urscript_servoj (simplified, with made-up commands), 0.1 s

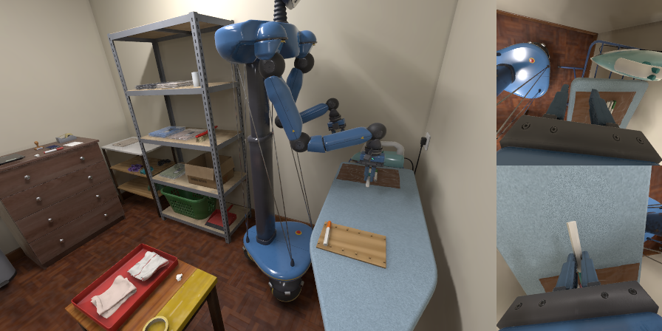R joints -15 14 92 0 -106 -76, 505 -105 955, 0 0 -100, -100 -2 0, 13. L joints 13 -28 142 4 -99 -102, 306 255 1012, 27 0 -96, 96 0 27, 40. Torso joints 805. Base. Camera 535 -1164 1476, -50 76 -41, 85 52 -8
right: servoj([-0.2570, 0.2486, 1.6015, -0.0031, -1.8543, -1.3341])
right: rq_move(219)
left: servoj([0.2305, -0.4823, 2.4778, 0.0625, -1.7234, -1.7814])
left: rq_move(146)
set_torso([0.805])
set_base([0.000, 0.000, 0.0000])

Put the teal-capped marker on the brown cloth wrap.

right: servoj([-0.3403, 0.2949, 1.5381, 0.0016, -1.8343, -1.2505])
right: rq_move(232)
left: servoj([0.2314, -0.4823, 2.4777, 0.0632, -1.7233, -1.7822])
